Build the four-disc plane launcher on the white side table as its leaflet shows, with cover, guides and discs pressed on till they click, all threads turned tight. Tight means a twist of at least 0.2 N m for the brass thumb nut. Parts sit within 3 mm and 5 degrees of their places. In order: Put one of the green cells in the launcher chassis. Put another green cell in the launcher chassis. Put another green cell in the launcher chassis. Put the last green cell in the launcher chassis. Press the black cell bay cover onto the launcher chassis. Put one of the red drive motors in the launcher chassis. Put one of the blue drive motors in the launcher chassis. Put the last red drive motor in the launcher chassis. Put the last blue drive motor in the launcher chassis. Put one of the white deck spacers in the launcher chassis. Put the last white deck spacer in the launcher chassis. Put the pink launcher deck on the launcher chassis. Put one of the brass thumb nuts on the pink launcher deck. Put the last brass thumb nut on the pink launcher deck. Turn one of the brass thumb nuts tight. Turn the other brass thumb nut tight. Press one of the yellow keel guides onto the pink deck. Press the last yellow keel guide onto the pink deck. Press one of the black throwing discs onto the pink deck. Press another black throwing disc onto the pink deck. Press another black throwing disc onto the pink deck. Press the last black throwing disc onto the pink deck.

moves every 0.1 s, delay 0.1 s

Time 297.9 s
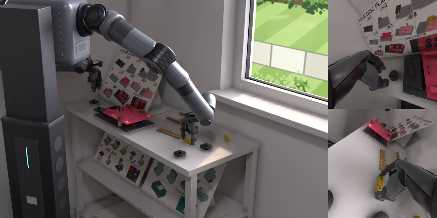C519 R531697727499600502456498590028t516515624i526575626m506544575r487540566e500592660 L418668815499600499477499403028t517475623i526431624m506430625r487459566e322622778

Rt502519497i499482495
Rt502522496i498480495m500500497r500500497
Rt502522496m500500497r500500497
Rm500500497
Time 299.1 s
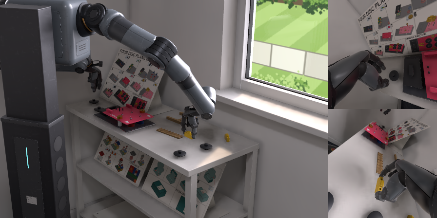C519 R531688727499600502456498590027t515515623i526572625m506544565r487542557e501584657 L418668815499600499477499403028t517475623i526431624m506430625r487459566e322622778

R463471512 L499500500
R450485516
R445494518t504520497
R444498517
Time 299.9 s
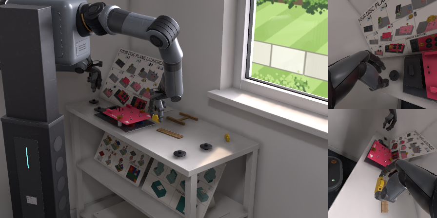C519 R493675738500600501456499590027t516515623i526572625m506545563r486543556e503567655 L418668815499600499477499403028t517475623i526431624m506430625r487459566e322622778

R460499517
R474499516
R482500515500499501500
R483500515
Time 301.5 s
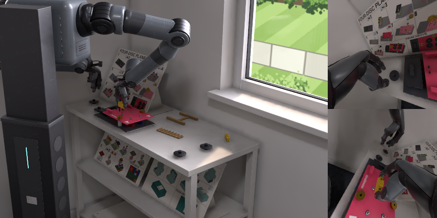C519 R453675783498600500453499588027t516515623i526572625m506545563r486543556e517579710 L417668816499600499477499403028t517475623i526431624m506430625r487459566e322622778

R489503528e492506529 L501500499
R494503517e494506516
R498502507e497505505
R500500501 L500499500
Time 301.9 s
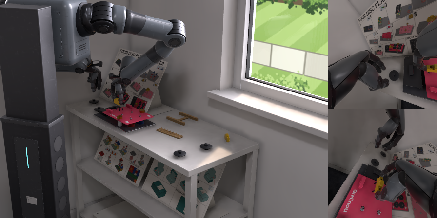C519 R446677799499600500453499588027t516515623i526572625m506545563r486543556e513582723 L418668815500600499477499403028t517475623i526431624m506430625r487459566e322622778

hold
hold
R500508501499500499500
R500515501499500498500t505521496
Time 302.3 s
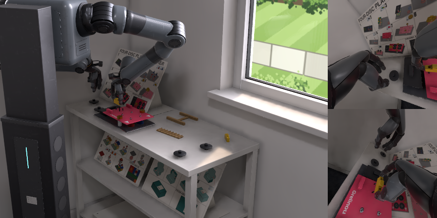C519 R446677799499600500453499588027t516515623i526572625m506545563r486543556e513582723 L418668815499600499477499403028t517475623i526431624m506430625r487459566e322622778

R499515501 L499500500
R500510500500500499500 L499500500
R500508500t504520497
R500507500
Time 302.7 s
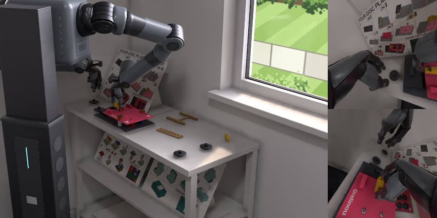C519 R446682800500600499453501588027t517515623i526572625m506545563r486543556e512586725 L418668816499600499477499403028t517475623i526431624m506430625r487459566e322622778

hold
hold
hold
R502500500
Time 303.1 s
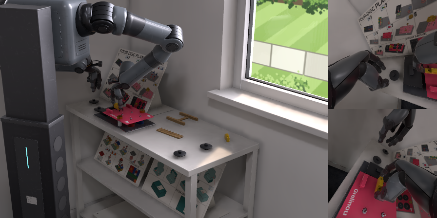C519 R445683799501600499453501588028t517514623i526572625m506545563r486543556e511587725 L417668815500600500477499403028t517475623i526431624m506430625r487459566e322622778

R503498500
R502501501
R501504500t502521496
R501504499 L501500500
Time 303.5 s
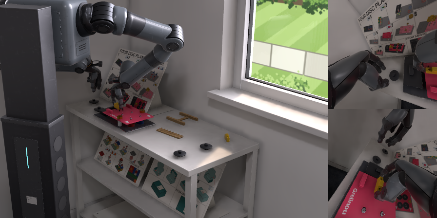C519 R446683800501600499453501588028t517514624i526572625m506545563r486543556e512586725 L417668816499600499477499403028t517475623i526431624m506430625r487459566e322622778

L501500500
hold
hold
R501504500
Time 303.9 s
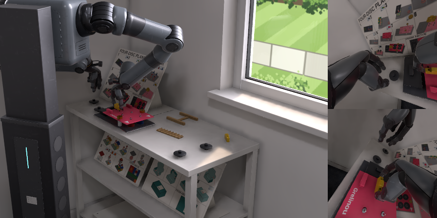C519 R446683799501600499453501588027t516515623i526572625m506545563r486543556e511587724 L418668815500600499477499403028t517475623i526431624m506430625r487459566e322622778

R501508500
R501510500
R501510500
R502512499
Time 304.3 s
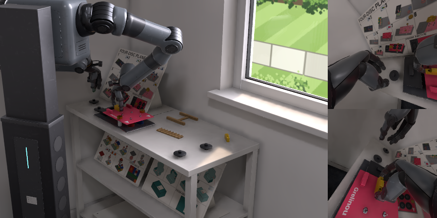C519 R446685800501600500453501588028t516514623i526572625m506545563r486543556e511589724 L418668815500600499477499403028t517475623i526431624m506430625r487459566e322622778

R502514499
R501514499t503521497 L500501502
R502512499
R502507499
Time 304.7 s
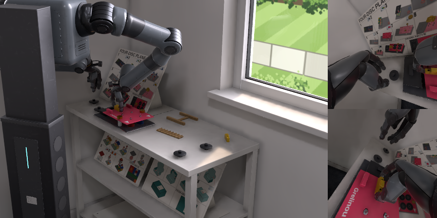C519 R446686800500600500453500588028t515513623i526570624m506545563r486543556e510590724 L417668815500600500477500403028t517475623i526431624m506430625r487459566e322622778

R502502498
R502499498
R502496499
hold
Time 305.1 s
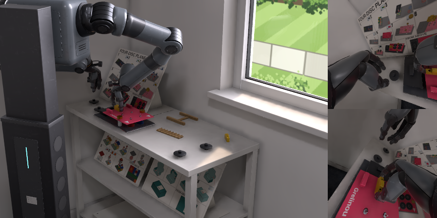C519 R446686800501600500453501589028t515513623i526571624m506545563r486543556e511589724 L417668816499600499477499403028t517475623i526431624m506430625r487459566e322622778

R502497499 L501499499
hold
hold
Rt502514498i499484496
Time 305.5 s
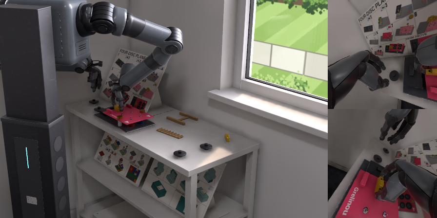C519 R446685800501600500453501588027t516515623i526572625m506545563r486543556e511589724 L418668816500600499477499403028t517475623i526431624m506430625r487459566e322622778

Rt501505500i500494499
Rt500499500i500501500
Rt500499500i500501500
Rt500498500i500501500
Rt500497500i500501500
Rt500495500i500506500m500499502r500499502
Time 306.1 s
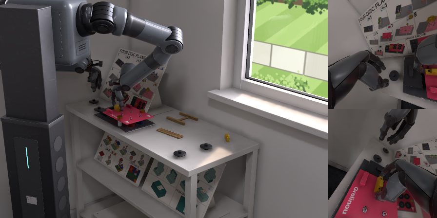C519 R446685799501600500453501588031t516513623i526576625m506545563r486543556e511588724 L418668815499600499477499403028t517475623i526431624m506430625r487459566e322622778

R499500500t501495500i501509500m500499506r500499505 L499500500
Rt501498500r500499505
Ri500503500m500500506r500499505
R499498500m500500506r500499505
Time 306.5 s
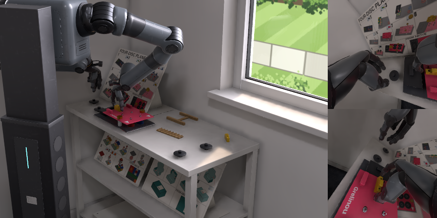C519 R446685799501600499453501589039t516508623i527583625m506544568r487541560e511588724 L418668816499600499477499403028t517475623i526431624m506430625r487459566e322622778

R499491500m500500505r500499505
R501482499m500500504e505484501
R512476493501501499500e510477491
R525475487502503499500t500499500i500501500
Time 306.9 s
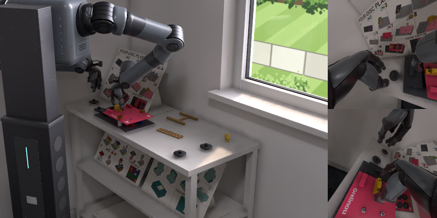C519 R446682799501600499453501588038t516509623i527584625m506544573r487540566e512585724 L418668816499600499477499403028t517475623i526431624m506430625r487459566e322622778

R539482478502505498500
R550491471503506497500 L501499499
R556497468503507497500 L501500499
R557500469503507497500
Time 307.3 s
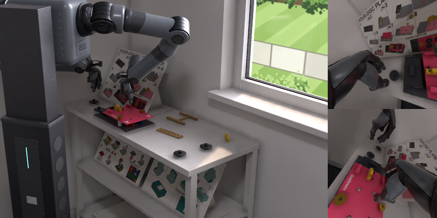C519 R462673791504600503459499591039t516508623i527584625m506544575r487540567e517576709 L417668816500600499477499403028t517475623i526431624m506430625r487459566e322622778

R555501470503507497500
R553501471504506498500
R547501475503506498500 L499500501
R541502477502505498500
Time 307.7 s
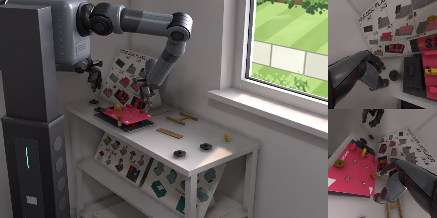C519 R486673779508599508469495595039t516508623i527584625m506544575r487540567e517569689 L418668815500600499477499403028t517475623i526431624m506430625r487459566e322622778

R538502480502504498500
R537502479502504498500
R538501479503505498500
R541500477503506498500 L501500499
